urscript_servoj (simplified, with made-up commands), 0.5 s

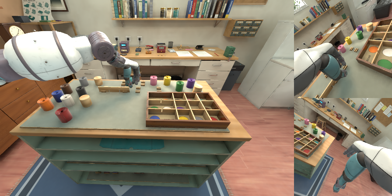R joints 36 81 48 116 88 -103 20, 511 -557 336, 0 0 -100, 100 0 0, 119, tips 21 -14 152, 30 130 154, 6 130 155. L joints 129 51 -87 107 75 -58 31, 798 123 118, 4 -6 -100, -86 50 -7, 18, tips 21 -39 153, 30 -77 154, 5 -77 155. Torso joints 287. Base. Head 4 38. Camera 262 6 430, 79 6 -61, 7 -100 0
right: servoj([0.6240, 1.4175, 0.8462, 2.0205, 1.5437, -1.7976, 0.3422])
right: rq_move(0)
right: set_thumb([0.021, -0.014, 0.152])
right: set_index([0.030, 0.130, 0.154])
right: set_middle([0.006, 0.130, 0.155])
left: servoj([2.2475, 0.8861, -1.5151, 1.8696, 1.3076, -1.0108, 0.5466])
left: rq_move(216)
left: set_thumb([0.021, -0.039, 0.153])
left: set_index([0.030, -0.077, 0.154])
left: set_middle([0.005, -0.077, 0.155])
set_torso([0.287])
set_base([0.000, 0.000, 0.0000])
set_head([0.0699, 0.6567])

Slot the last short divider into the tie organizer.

right: servoj([0.6234, 1.4176, 0.8454, 2.0207, 1.5431, -1.7973, 0.3423])
left: servoj([2.2596, 0.9477, -1.5393, 1.8237, 1.1298, -1.1227, 0.8317])
set_head([0.0669, 0.6568])
